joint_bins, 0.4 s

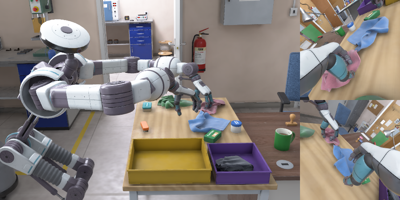R joints 140 40 -103 113 59 -58 64, 778 -28 112, 11 3 -99, 93 34 11, 71, tips 21 12 153, 30 104 155, 5 104 155. L joints 114 47 -77 80 91 -56 -17, 905 235 21, 2 0 -100, -70 72 -2, 27, tips 23 -35 152, 30 -84 154, 6 -82 152. Torso joints 283. Base. Camera 621 -1490 757, -3 93 -37, 100 2 -3

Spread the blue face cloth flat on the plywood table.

125 112 130 107 139 133 115 152 128 128 128 128 128 128 128 128 128 128 128 128 128 128 128 128 68 128 128 128 128 128 128 128 128 128 127 128 128 128
